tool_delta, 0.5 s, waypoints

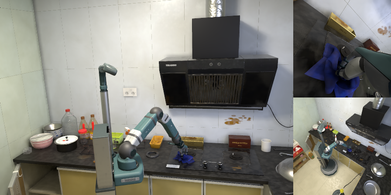R 267 1009 1961, 1 100 0, 68 -1 73, 0, tips 16 36 125, 22 50 126, 4 48 124. Base. Camera 1041, -1 23 97, 100 5 0

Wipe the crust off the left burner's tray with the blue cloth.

R433553511502500511500t503532485i496479489m501493496
